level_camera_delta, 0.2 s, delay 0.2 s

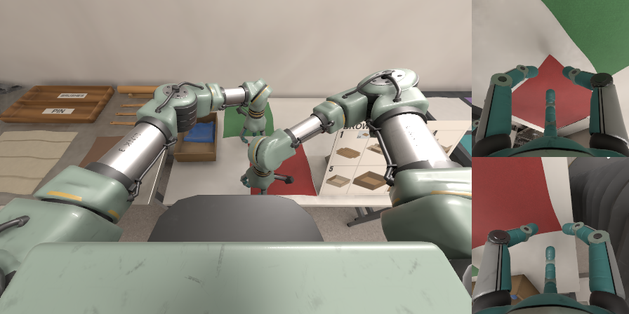R 81 564 228, 2 100 2, -70 2 -71, 46, tips 0 -31 147, 26 15 147, -27 16 147. L 79 563 460, 1 100 -1, 26 1 97, 46, tips 0 31 147, 27 -16 147, -27 -15 147. Base. Head 0 57. Camera 1421, 0 84 54, 100 0 0

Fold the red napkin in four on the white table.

R499509501t500500500i500500500m500500500 L500509500t500500500i500500500m500500500 B500500500
